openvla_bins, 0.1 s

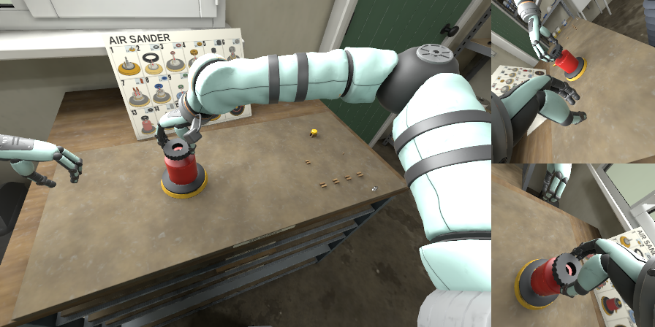R -155 -36 469, -9 66 74, -91 -36 21, 53, tips 5 9 104, 22 73 106, 5 75 105. L -369 32 410, -8 67 74, -86 33 -39, 24, tips 13 -21 105, 20 -58 105, 6 -57 105. Base. Head -21 36. Camera 477, 8 -67 -74

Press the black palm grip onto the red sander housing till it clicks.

129 129 129 128 128 128 120 128 128 128 128 128 128 128 128 128 128 128 128 128 128 128 74 128 128 128 128 128 128 128 128 128 128 128 128 128 128
